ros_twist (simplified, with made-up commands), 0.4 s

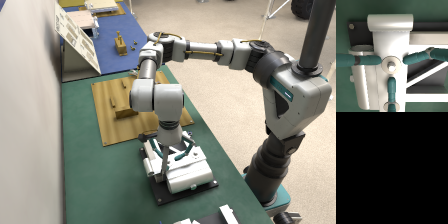R 517 46 52, 0 0 -100, -45 -89 0, 40, tips 0 -26 168, 23 13 167, -23 13 167. Base. Camera 658 509 730, -21 -72 -66, -96 28 0

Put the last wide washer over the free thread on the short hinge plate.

twist: {linear: {x: -0.014, y: -0.016, z: 0.050}, angular: {x: 0.00, y: 0.00, z: 0.03}}
gripper: {position: 0.030}
thumb: {thumb_x: 0.000, thumb_y: 0.015, thumb_z: -0.001}
index: {index_x: -0.010, index_y: -0.007, index_z: 0.000}
middle: {middle_x: 0.012, middle_y: -0.004, middle_z: 0.000}
cmd_vel: {linear: {x: 0.000, y: 0.000}, angular: {z: 0.000}}
